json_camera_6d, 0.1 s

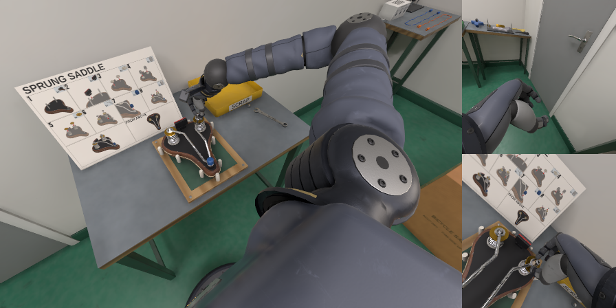R -119 -143 708, 0 59 80, -71 -57 42, 9, tips 17 30 124, 15 63 126, 6 45 75, -10 40 67, -21 39 59. L -566 281 391, -32 -14 94, 90 -35 26, 19, tips 15 -23 125, 15 -70 125, 7 -44 74, -10 -41 66, -21 -39 60. Base. Head -50 53. Camera 1412, 0 -59 -80
{"right": {"position": [-0.119, -0.143, 0.708], "rotation": [-0.708, 0.566, -0.422, -0.706, -0.571, 0.418], "gripper": 0.009, "thumb": [0.017, 0.030, 0.124], "index": [0.015, 0.063, 0.126], "middle": [0.006, 0.045, 0.075], "ring": [-0.010, 0.040, 0.067], "little": [-0.021, 0.039, 0.059]}, "left": {"position": [-0.566, 0.281, 0.391], "rotation": [-0.288, -0.927, -0.241, 0.902, -0.347, 0.256], "gripper": 0.019, "thumb": [0.015, -0.023, 0.125], "index": [0.015, -0.070, 0.125], "middle": [0.007, -0.044, 0.074], "ring": [-0.010, -0.041, 0.066], "little": [-0.021, -0.039, 0.060]}, "base": [0.000, 0.000, 0.000], "head": [-0.873, 0.934]}

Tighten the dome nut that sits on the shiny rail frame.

{"right": {"position": [-0.119, -0.143, 0.708], "rotation": [-0.708, 0.566, -0.422, -0.706, -0.571, 0.419], "gripper": 0.008, "thumb": [0.005, 0.032, 0.124], "index": [0.026, 0.061, 0.126], "middle": [0.006, 0.045, 0.074], "ring": [-0.010, 0.041, 0.067], "little": [-0.021, 0.039, 0.058]}, "left": {"position": [-0.567, 0.282, 0.391], "rotation": [-0.288, -0.927, -0.241, 0.902, -0.347, 0.256], "gripper": 0.019, "thumb": [0.015, -0.024, 0.125], "index": [0.014, -0.070, 0.125], "middle": [0.007, -0.044, 0.074], "ring": [-0.010, -0.041, 0.066], "little": [-0.021, -0.039, 0.060]}, "base": [0.000, 0.000, 0.000], "head": [-0.871, 0.934]}
